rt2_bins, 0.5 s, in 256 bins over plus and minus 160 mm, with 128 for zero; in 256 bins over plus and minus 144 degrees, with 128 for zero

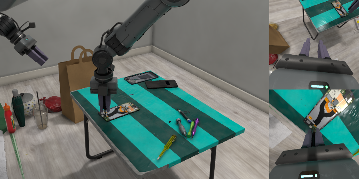R 97 -338 48, 0 1 -100, 8 -100 -1, 13. L 319 -20 137, 3 -69 -72, -100 -4 0, 29. Base. Camera -843 -553 637, 88 10 -47, 11 -99 0

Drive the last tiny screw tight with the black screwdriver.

0 128 129 128 128 128 78 254 128 128 128 128 128 128 176 128 128 128
